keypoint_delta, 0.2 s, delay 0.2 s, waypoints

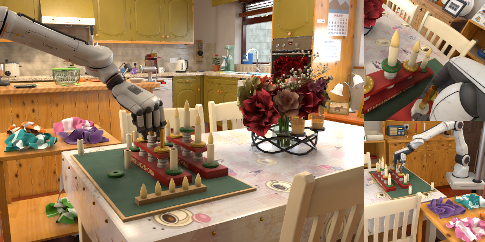R -100 245 1094, 14 97 22, 85 -1 -52, 14, tips 22 41 176, 22 89 178, 9 64 91, -14 60 81, -31 58 74. Camera 1136, 0 18 98, 100 1 0

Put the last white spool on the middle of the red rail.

R500501498495498506503499501t500499500i500502501m500500500r500500499l500500500
